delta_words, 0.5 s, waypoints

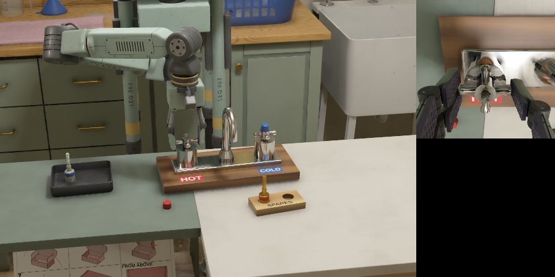R -65 730 1508, 0 100 0, 98 0 19, 57. Camera 838, -1 44 90, 100 2 0

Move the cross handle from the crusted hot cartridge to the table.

R right 0 tipaway 0 close 13
